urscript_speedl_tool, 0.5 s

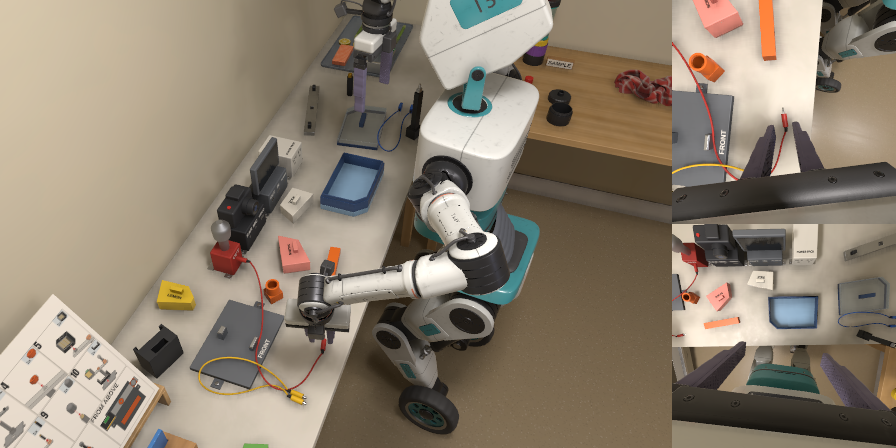R 90 765 1174, 0 100 0, 48 0 88, 128. L -31 1080 681, 2 97 26, 100 0 -10, 29. Base. Camera 1928, 0 72 69, 100 0 0

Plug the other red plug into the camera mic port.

speedl(in_tool([0.000, 0.000, 0.000, 0.00, 0.00, 0.00]), a=5) # right
rq_move(0) # right
speedl(in_tool([-0.003, 0.000, 0.033, 0.00, 0.00, -0.01]), a=5) # left
rq_move(196) # left
set_base([0.000, 0.000, 0.000])
